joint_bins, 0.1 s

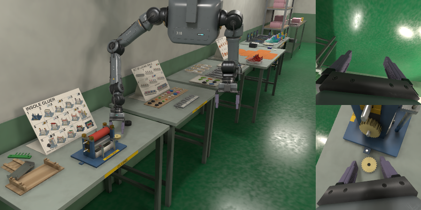R joints 13 54 -70 75 -2 -12 -114, 384 -386 44, 48 13 -87, 26 -96 0, 66. L joints -11 6 0 126 1 -95 -1, 417 279 331, 34 8 -94, 2 100 9, 94. Torso joints 715. Base. Camera 1863 321 908, -89 -26 -38, -29 96 2

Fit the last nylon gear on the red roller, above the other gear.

128 124 127 121 131 131 127 178 128 128 128 128 128 128 128 255 128 128 128 128
